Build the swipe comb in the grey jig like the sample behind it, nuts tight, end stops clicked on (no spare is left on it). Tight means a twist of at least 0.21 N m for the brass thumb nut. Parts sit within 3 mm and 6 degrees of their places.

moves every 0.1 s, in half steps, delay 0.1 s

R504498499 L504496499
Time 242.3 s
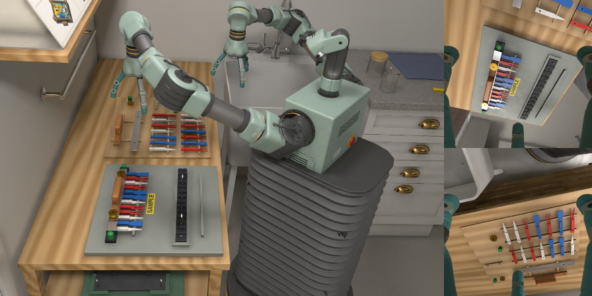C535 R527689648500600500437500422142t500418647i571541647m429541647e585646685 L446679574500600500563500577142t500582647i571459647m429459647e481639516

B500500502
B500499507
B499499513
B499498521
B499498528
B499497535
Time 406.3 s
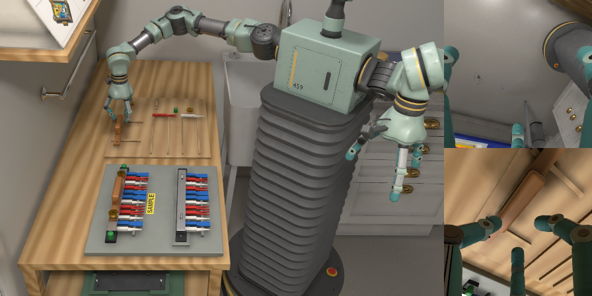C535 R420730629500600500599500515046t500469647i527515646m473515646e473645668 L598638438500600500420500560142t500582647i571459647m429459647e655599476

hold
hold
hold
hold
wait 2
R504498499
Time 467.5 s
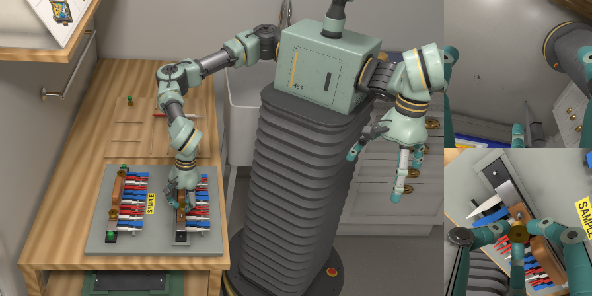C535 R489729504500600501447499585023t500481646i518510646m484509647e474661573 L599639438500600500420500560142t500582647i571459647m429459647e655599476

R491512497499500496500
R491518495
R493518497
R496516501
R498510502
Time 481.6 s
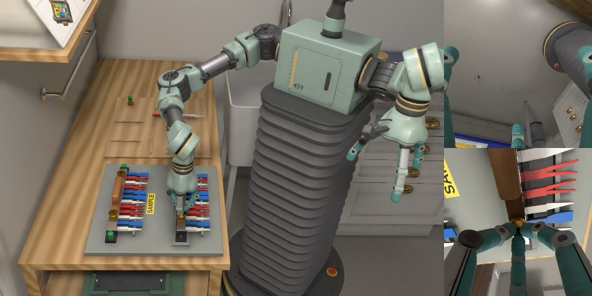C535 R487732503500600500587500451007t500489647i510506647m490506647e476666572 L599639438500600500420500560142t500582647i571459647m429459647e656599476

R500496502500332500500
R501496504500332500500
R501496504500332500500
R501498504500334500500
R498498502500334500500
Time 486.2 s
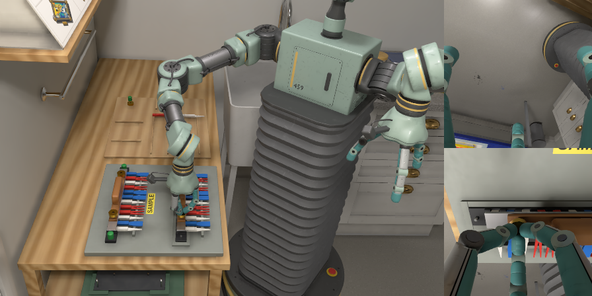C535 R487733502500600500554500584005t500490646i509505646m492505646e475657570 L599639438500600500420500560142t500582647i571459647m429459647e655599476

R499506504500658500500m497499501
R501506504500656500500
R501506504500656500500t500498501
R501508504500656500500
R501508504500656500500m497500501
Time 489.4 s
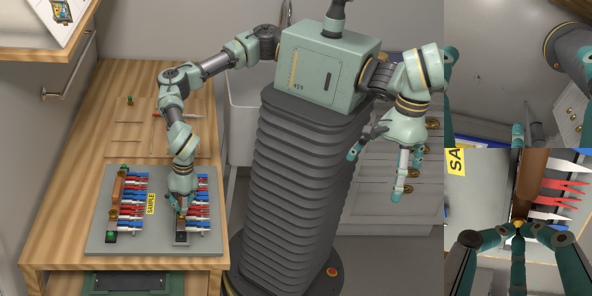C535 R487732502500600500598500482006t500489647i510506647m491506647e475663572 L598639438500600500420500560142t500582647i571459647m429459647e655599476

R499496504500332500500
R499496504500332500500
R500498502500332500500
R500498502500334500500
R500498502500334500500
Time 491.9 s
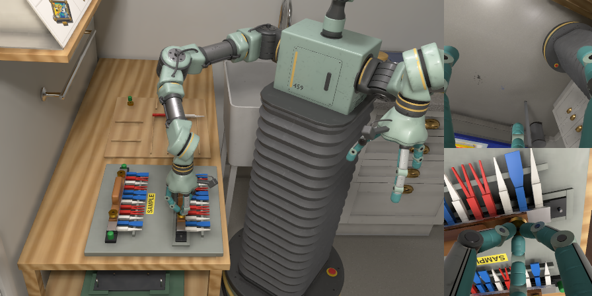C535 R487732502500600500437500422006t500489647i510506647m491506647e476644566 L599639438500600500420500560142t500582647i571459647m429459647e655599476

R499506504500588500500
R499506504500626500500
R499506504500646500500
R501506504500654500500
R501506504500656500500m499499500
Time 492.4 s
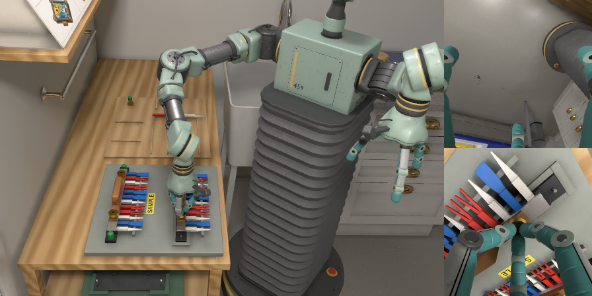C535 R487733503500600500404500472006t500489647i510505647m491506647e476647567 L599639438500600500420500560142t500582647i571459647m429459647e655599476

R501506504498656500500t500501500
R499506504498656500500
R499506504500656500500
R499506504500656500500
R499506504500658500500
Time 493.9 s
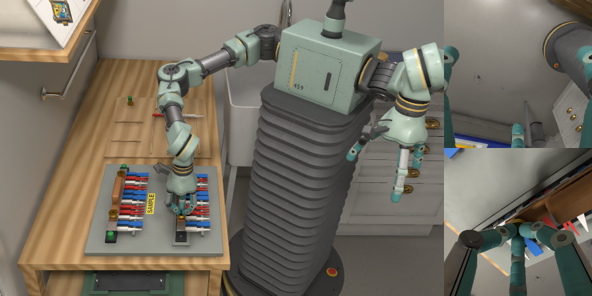C535 R487733503500600500592500538005t500490646i510505646m491505646e475660571 L599639438500600500420500560142t500582647i571459647m429459647e655599476

R501506504500658500500i500503501m499499501
R501506504498658500500
R500506502498658500500
R500506502498656500500t500498501m498500501
R500506502500656498500
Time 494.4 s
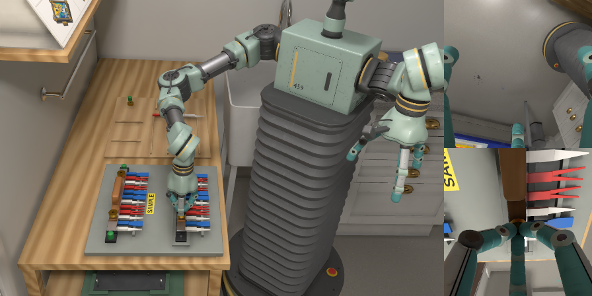C535 R487733503500600500581500442005t500489647i510504647m491505647e476666572 L599639438500600500420500560142t500582647i571459647m429459647e655599476

R498506502500656498500i499504501
R498506502500650498500
R498506502500612500500t500498501
R498506502500568500500i499505501
hold
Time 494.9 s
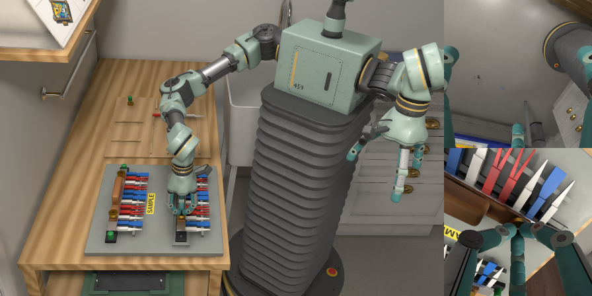C535 R487733502500600500504500400006t500489647i509506647m491505647e478672573 L599639438500600500420500560142t500582647i571459647m429459647e655599476

Rm498501501
hold
hold
R501500504
R501494504500494500500i501502500m498502500
R501492504500452500500
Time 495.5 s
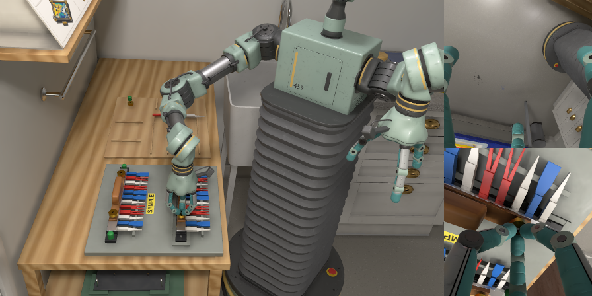C535 R487733502500600500496500400006t500489647i509507647m491505647e478673573 L599639438500600500420500560142t500582647i571459647m429459647e655599476

R501492504500406500500
R499492504498364500500t500499500i501499500m501500500
R501494504498344500500t500501499i500498500
R501494504500338500500i500498500
R500496502500336500500
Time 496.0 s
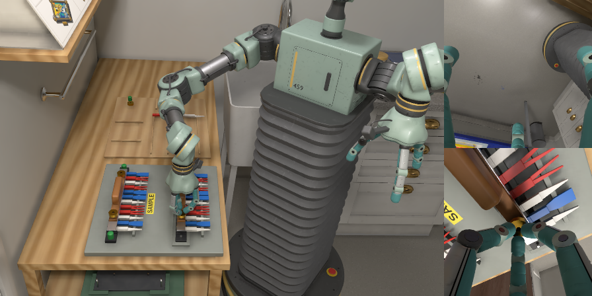C535 R487732503500600500559500419008t500488647i510507647m490506647e476668573 L599639438500600500420500560142t500582647i571459647m429459647e655599476

R498498502500334500500
R498498502500334500500
R501498504500332500500
R501496504500334500500
R501496504500332500500
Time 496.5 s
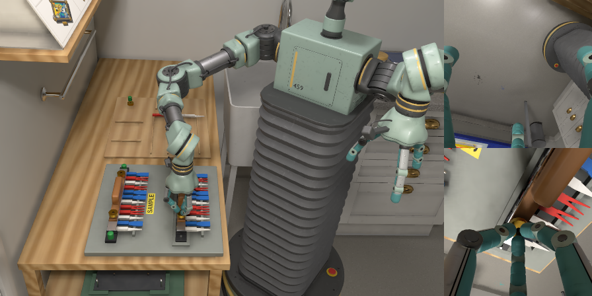C535 R487732503500600500599500514007t500489646i510506647m490506647e475661572 L598639438500600500420500560142t500582647i571459647m429459647e655599476

R501498504500334500500
R500496502500334500500
R500498502500334500500
R500496502498332500500
R501498504500332500500
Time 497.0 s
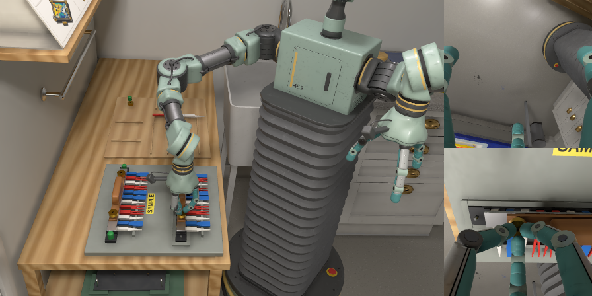C535 R487732503500600500534500594007t500489646i510506647m490506647e475655570 L598639438500600500420500560142t500582647i571459647m429459647e655599476

R501496504500332500500
R501498504500334500500
R500496502500334500500e505486491
R501498504500334500500
R500498502500332500500
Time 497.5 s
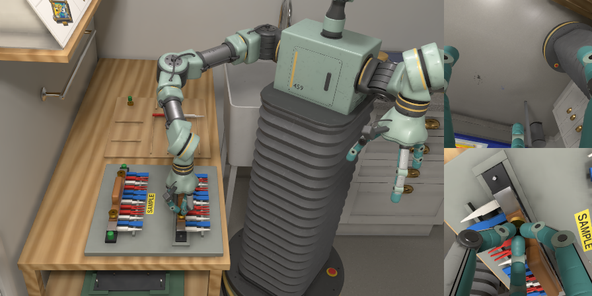C535 R487732503500600500432500573007t500489646i510506647m490506647e475650569 L599639438500600500420500560142t500582647i571459647m429459647e655599476

R499498504500332500500
R498498502500332500500
R498496502500334500500
R500496502500334500500
R501498504500342500500
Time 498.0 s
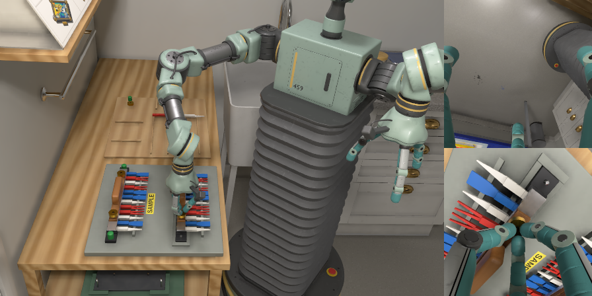C535 R487732503500600500404500474007t500489646i510506647m490506647e475647568 L599639438500600500420500560142t500582647i571459647m429459647e655599476

R501498504500382500500
R501498504500428500500
hold
hold
hold
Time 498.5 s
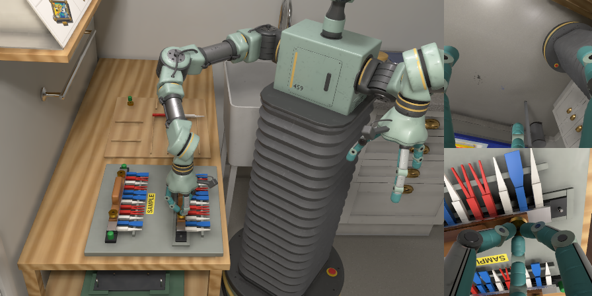C535 R487732503500600500438500422007t500489646i510506647m490506647e476645567 L598639438500600500420500560142t500582647i571459647m429459647e655599476

hold
R501504504
R501510504500508500500
R501510504500546500500
R500506502500588500500
R501504504500626500500
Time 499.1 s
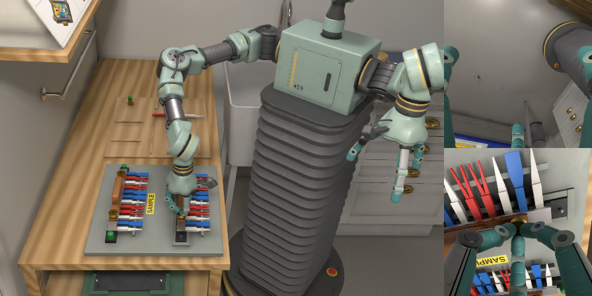C535 R487733502500600500435500424006t500489646i510505646m490506647e476645567 L599639438500600500420500560142t500582647i571459647m429459647e655599476

R501504504500646500500
R501504504500654500500m499499500
R501504504500656498500
R501504504500656498500t500500501m499498501
R501504504500656500500
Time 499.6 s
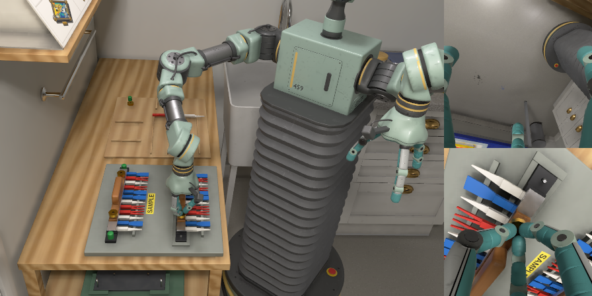C535 R487733502500600500400500502006t500489646i509505646m491506646e475648567 L599639438500600500420500560142t500582647i571459647m429459647e655599476

R501504504500656500500
R501506504500656500500
R501506504500656500500e501538508
R501506504500656500500m498497500
R499506504500658500500t500499500
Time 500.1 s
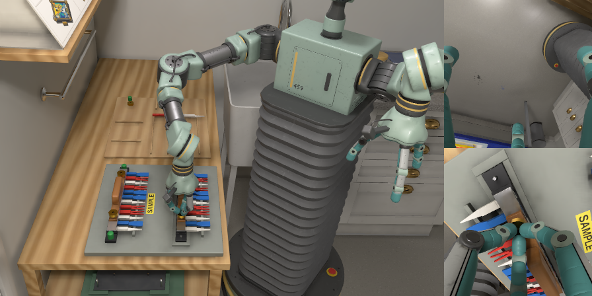C535 R487733502500600500448500586005t500490647i509506647m491507647e475651569 L599639438500600500420500560142t500582647i571459647m429459647e655599476

R499506504500658500500
R499506504500658500500m498498500
R499504504500656500500
R501504504500656500500t500498501
R501504504500656500500m498500501
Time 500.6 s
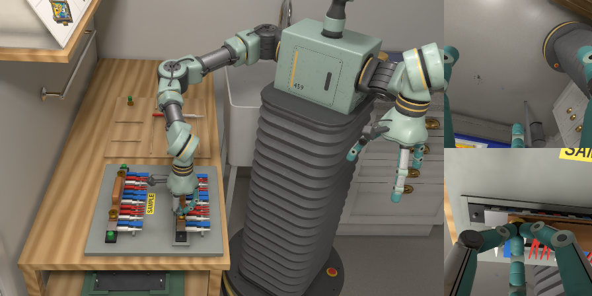C535 R487733502500600500545500589005t500490646i509505646m491504646e475657570 L599639438500600500420500560142t500582647i571459647m429459647e655599476

R499504504500658500500
R499504504500658500500m498501501
R499506504500658500500t500497501
R499506504500656500500m499502501
R501506504500656500500
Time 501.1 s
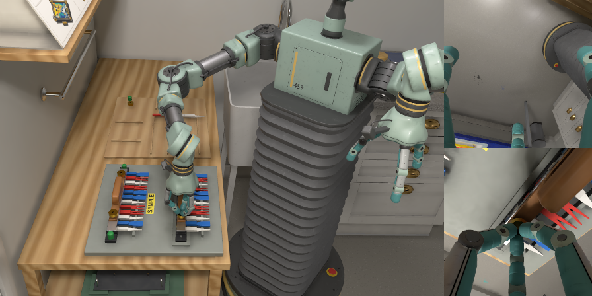C535 R487733502500600500600500509005t500490646i510505646m490504646e475662572 L599639438500600500420500560142t500582647i571459647m429459647e655599476

R501506504500656500500i500502501m498502501
R501506504500656498500
R501506504500658498500
R501506504500658498500i500503501
R501506504500650500500
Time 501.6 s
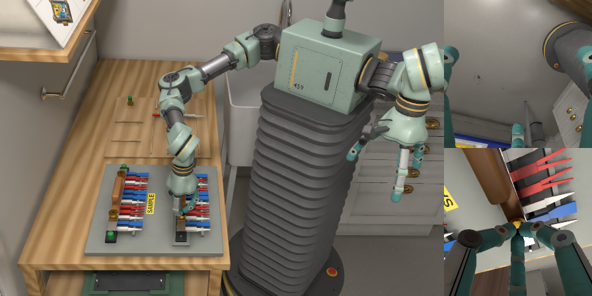C535 R487733502500600500561500421006t500489646i510504646m490505646e477668572 L599639438500600500420500560142t500582647i571459647m429459647e655599476

R501506504500612500500
R501506504500568500500i500503501m498502501
hold
Ri500504501
Rt500498501
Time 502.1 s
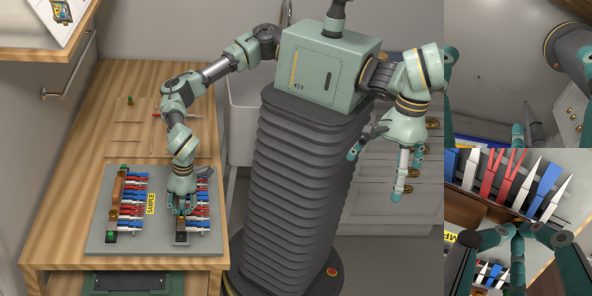C535 R487733502500600500497500400006t500489646i509505646m490505646e478673573 L599639438500600500420500560142t500582647i571459647m429459647e655599476

Rt500498502
R501504504m499502502
R501498504t500498502
R501492504500492500500
R501492504500452500500i501500500m499502501
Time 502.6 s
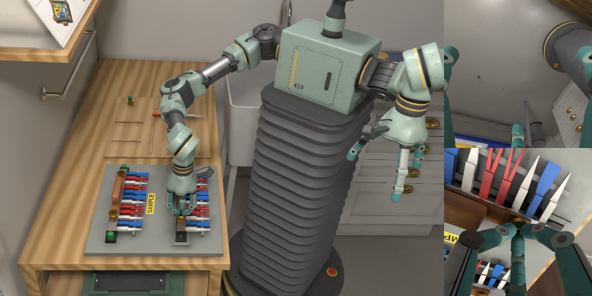C535 R487733502500600500495500400007t500489647i509508647m490505647e478673573 L599639438500600500420500560142t500582647i571459647m429459647e655599476

R501492504500404500500i501498500
R501494504500364500500t500500499m500501500
R501494504500344500500t500501499m501499499
R500496502500338500500
R498496502500334500500t500501499
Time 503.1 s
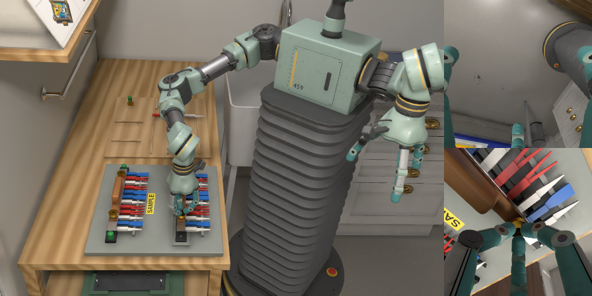C535 R487733503500600500550500414008t500488647i510506647m490507648e476668573 L598639438500600500420500560142t500582647i571459647m429459647e655599476

R498498502500334500500
R498498502500334500500
R501498504500334500500
R500496502500334500500
R501496504500332500500
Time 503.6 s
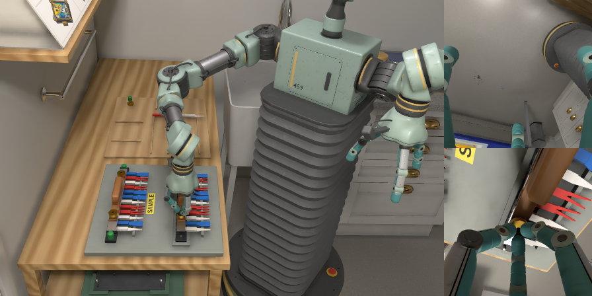C535 R487733503500600500600500504007t500489646i510506647m490506647e475661571 L598639438500600500420500560142t500582647i571459647m429459647e655599476

R501496504500332500500
R501498504500332500500e502482489
R500498502500334500500
R500498502500334500500
R500498502500334500500
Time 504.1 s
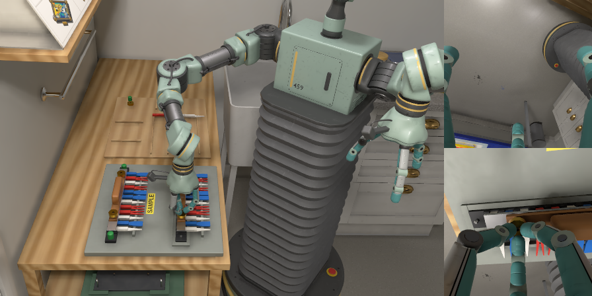C535 R487732503500600500543500590007t500489646i510506647m490506647e475656570 L599639438500600500420500560142t500582647i571459647m429459647e655599476

R501496504500332500500
R501496504500332500500
R501496504500334500500
R498498502500334500500
R498498502500334500500
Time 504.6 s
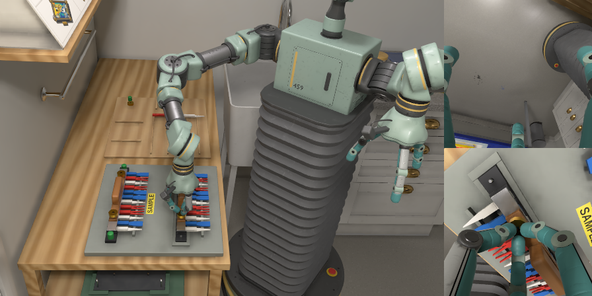C535 R487732503500600500440500580007t500489646i510506647m490506647e475651569 L598639438500600500420500560142t500582647i571459647m429459647e655599476

R498498502500334500500
R501498504500332500500
R501496504500332500500
R501496504500332500500
R501496504500342500500
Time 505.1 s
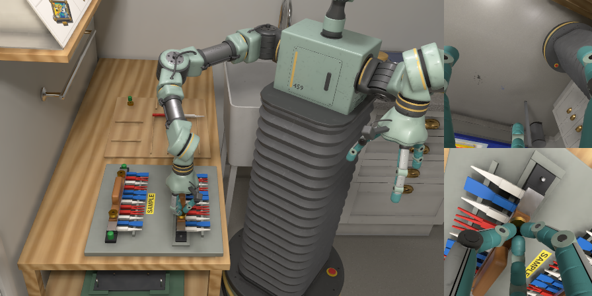C535 R487733503500600500401500484007t500489646i510506647m490506647e475647568 L598639438500600500420500560142t500582647i571459647m429459647e655599476

R500498502500382500500
R500498502500428500500
hold
hold
hold
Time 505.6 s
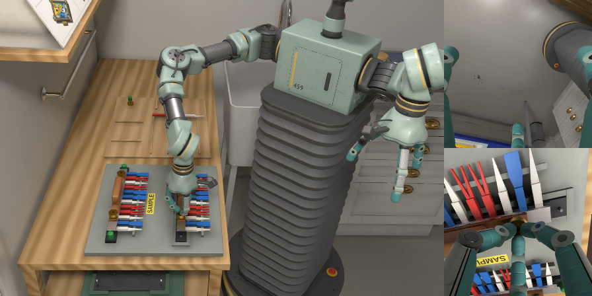C535 R487732502500600500437500422007t500489646i510506647m490506647e476644567 L599639438500600500420500560142t500582647i571459647m429459647e655599476

hold
R501506504
R501512504500508500500
R501514504500546500500
R499508504500590500500
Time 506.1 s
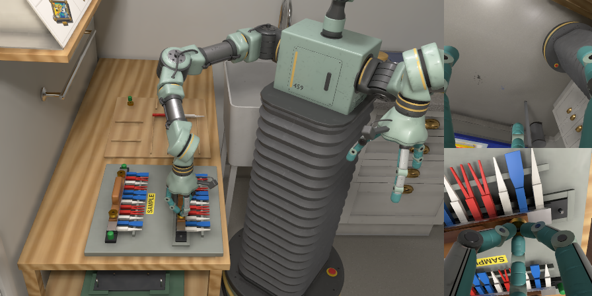C535 R487733502500600500437500422007t500489646i510506647m490506647e476645567 L599639438500600500420500560142t500582647i571459647m429459647e655599476

R501508506500626500500i499500500
R499508506500646498500m500499500
R501508506500652498500i499501500
R501508504500656498500i499502500
R501508504500656500500
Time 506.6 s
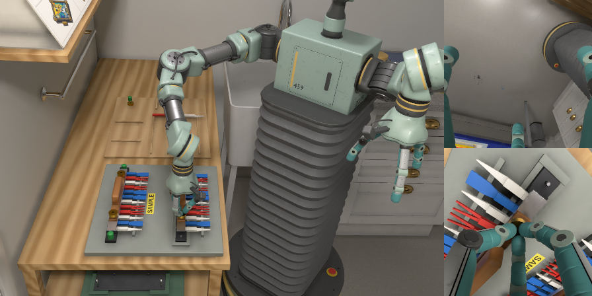C535 R487733502500600499400500492006t500489646i510504646m491506646e475647567 L599639438500600500420500560142t500582647i571459647m429459647e655599476

R501508504500656500500e501534506
R501508504500656500500t500500501
R501508504500656498500m499498501
R501508504500658500500
R499508504500658500500
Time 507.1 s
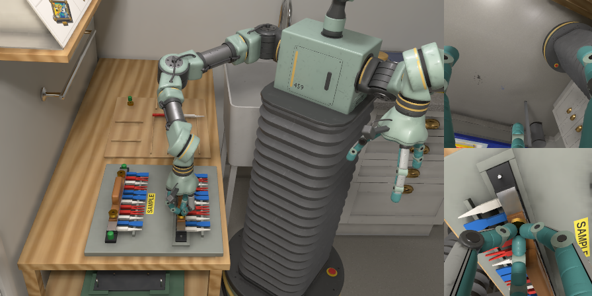C535 R487733502500600500440500580005t500490646i509506646m491507646e475651569 L599639438500600500420500560142t500582647i571459647m429459647e655599476

R499508504500658500500i501500500
R499508504500656500500m498497500
R499508504500656500500t500498500
R499508504500656500500t500498501
R499508504500658500500t500497501i500499501m497499501
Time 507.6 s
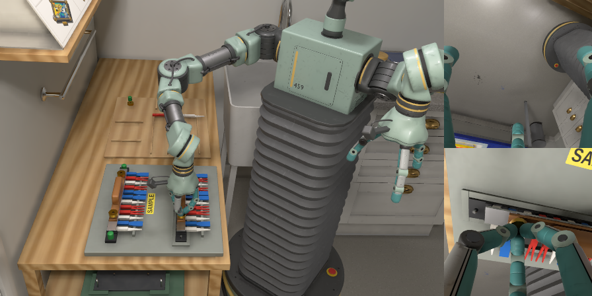C535 R487734502500600500535500594004t500490646i509506646m491504646e475656570 L599639438500600500420500560142t500582647i571459647m429459647e655599476

R499506504500658500500
R499506506500658500500m497500501
R499508506500656500500i501501501m497501501
R499508504500656500500t500497501
R501508504500656498500i501503501m498501501
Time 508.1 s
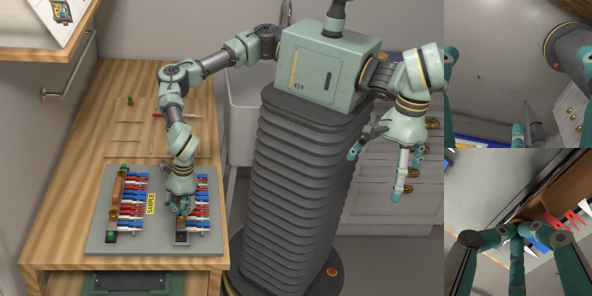C535 R487733502500600500598501519005t500489646i509503646m490504646e475661571 L599639438500600500420500560142t500582647i571459647m429459647e655599476

R501508504500658498500i500504501
R501508504500658498500m498501501
R501508506500658498500i500505501
R501508506500656500500
R501508504500656500500t500499501i500506501
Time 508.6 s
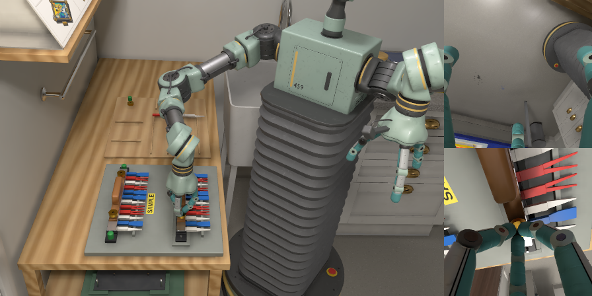C535 R487734502500600499568500427006t500488647i509504646m491506646e476666572 L599639438500600500420500560142t500582647i571459647m429459647e655599476

R501506504502650500500t500501500m497500502
R499506504500612500500t500502500e516538497
R499506506500568500500i502504502
Rt500503499
Rm495498502
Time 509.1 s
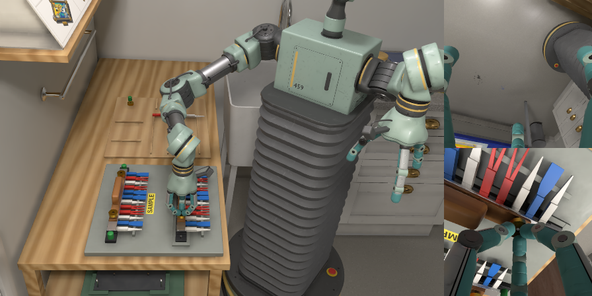C535 R487734502499600499499499400007t500487648i509506646m492507646e478672573 L599639438500600500420500560142t500582647i571459647m429459647e655599476

hold
Rt500503499i502502502
R501506504t500502498i503503502m494498502
R501500504
R501492504502494498500t500499498i506504502m491500502
R499490504502456500500t500490498i515509501m482505501
R499492504500410500500t500488500i518509501m481507500
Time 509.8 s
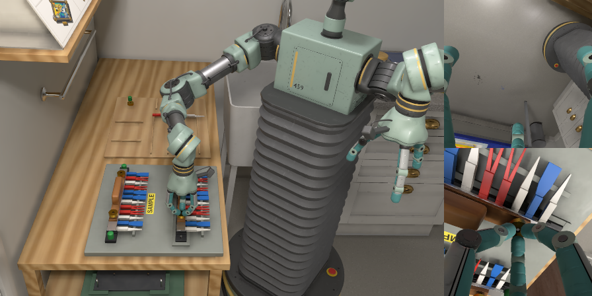C535 R487733502500600500498500400011t500487646i511508647m487506647e478673573 L599639438500600500420500560142t500582647i571459647m429459647e655599476

R499492504500372500500t500491501i511505499m490506499
R501494504500352500500i502499499m500503499
R501496504500346500500i497497500m505501500
R500496502500342500500i497498500m505500500
R498496502500342500500
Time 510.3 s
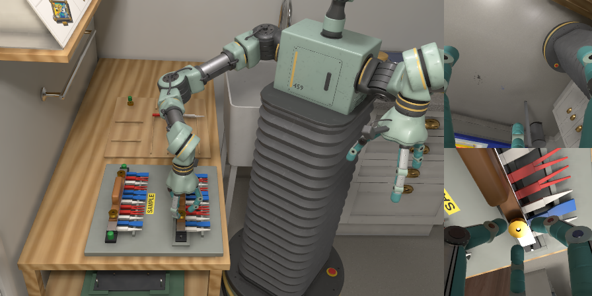C535 R487733503500600500572500431035t500476646i522513647m477513647e476667573 L599639438500600500420500560142t500582647i571459647m429459647e655599476

R498498502500348500500
R499506504500388500500
R501514504500432500500
R501518504
R503518504
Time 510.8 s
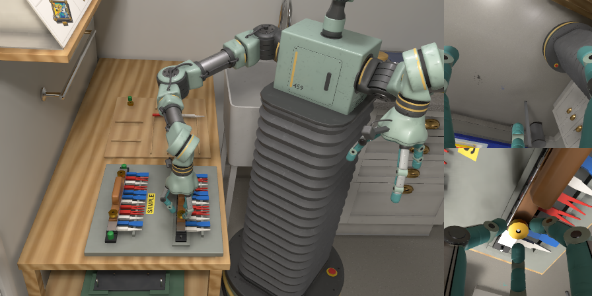C535 R487734503500600500600500502033t500476646i521513647m479512647e475662572 L598639438500600500420500560142t500582647i571459647m429459647e655599476

R500512502
R500508502t500504500i496497500m504497500
Ri495497500
Rt500504500i495497500m505497500
Rt500504500i495497499m501500499
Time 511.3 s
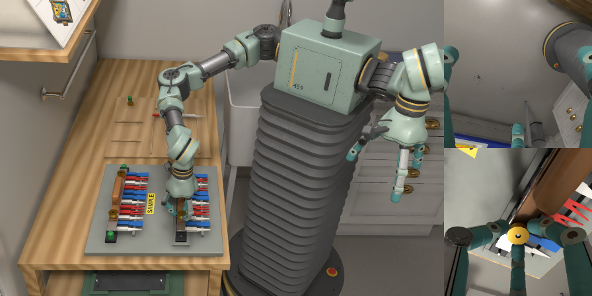C535 R487736503500600500600500505025t500479646i518510647m482510647e476664571 L598639438500600500420500560142t500582647i571459647m429459647e655599476

Rt500501500i498499499m502499499
R501498504t500507496i489494494m511493494
Rt500513494i482490490m519489490
Rt500514493i482490489m519489489
Rt500513494i483491490
hold
Rm519490490
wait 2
R500498502500514500500
R500500502500528500500
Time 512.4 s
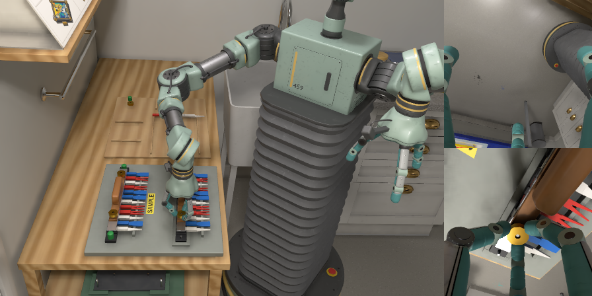C535 R487736503500600500600500505021t500482646i515508646m483509646e476664572 L598639438500600500420500560142t500582647i571459647m429459647e655599476

R500500502500540500500
R501500504500546500500
R501500504500548500500i481494491m517488490
R501500504500548500500t500514493i479494489m517487489
R501500504500548500500t500516492i476493487m519485487
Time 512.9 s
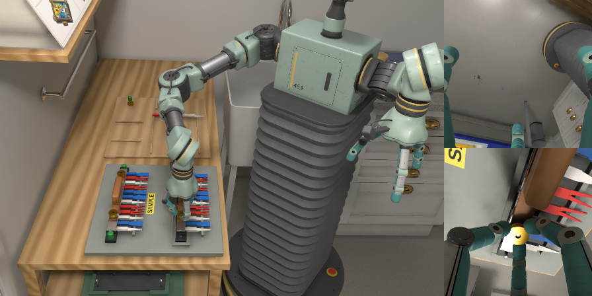C535 R487737502500600500598500482021t500482646i517507646m485511646e476665572 L599639438500600500420500560142t500582647i571459647m429459647e655599476

R499498504500548500500t500517491i474491485m522484485
R501498504500548500500t500518490i473491484m523483484
R501498504500548500500t500518491
R501498504500548500500
R501498504500548500500
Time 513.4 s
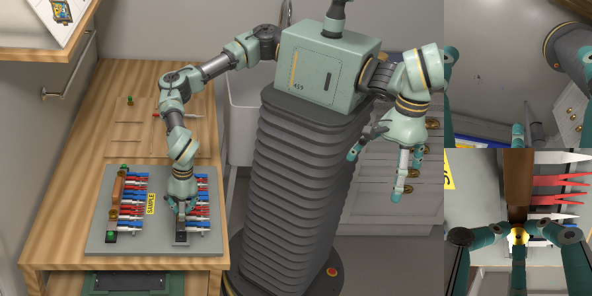C535 R487737503500600500588500452020t500482645i516507646m485510646e476667572 L599639438500600500420500560142t500582647i571459647m429459647e655599476

R501498504500550500500
R500498502498550500500
R498498502498548500500
R498498502500546500500i473492485m522482484
R498498502500534500500
